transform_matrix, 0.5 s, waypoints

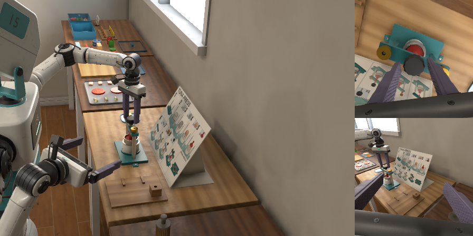R 347 -248 1255, 56 80 -23, 77 -60 -21, 128. L 482 373 1040, 0 -1 -100, -61 79 -1, 57. Base. Camera 368 -1322 1926, 16 87 -46, 99 -15 6
right matrix: 0.302 0.772 0.559 0.347 0.063 -0.601 0.797 -0.248 0.951 -0.205 -0.231 1.255; gripper: 0.128
left matrix: -0.795 -0.607 0.004 0.482 -0.607 0.795 -0.006 0.373 0.000 -0.007 -1.000 1.040; gripper: 0.057
base: 0.000 0.000 0.000

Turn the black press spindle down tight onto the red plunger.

right matrix: 0.302 0.772 0.559 0.346 0.063 -0.601 0.797 -0.249 0.951 -0.205 -0.230 1.255
left matrix: -0.306 -0.952 0.001 0.473 -0.952 0.306 -0.001 0.444 0.001 -0.001 -1.000 1.094; gripper: 0.077
